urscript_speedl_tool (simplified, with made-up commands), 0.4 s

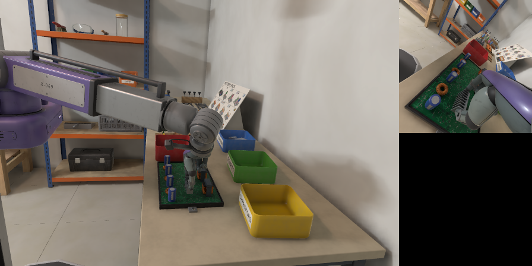R -6 360 708, 1 100 0, -17 0 99, 16, tips 15 21 122, 17 74 123, 7 32 77, -8 29 70, -16 30 60. Base. Camera 417, 2 28 96, 100 -6 0

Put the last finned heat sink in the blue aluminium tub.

speedl(in_tool([-0.044, 0.081, -0.150, 0.00, 0.00, 0.02]), a=5)
rq_move(251)
set_thumb([0.000, 0.000, 0.000])
set_index([0.000, 0.000, 0.000])
set_middle([0.000, -0.001, -0.010])
set_ring([0.000, -0.001, -0.008])
set_little([-0.001, 0.000, -0.006])
set_base([0.000, 0.000, 0.000])
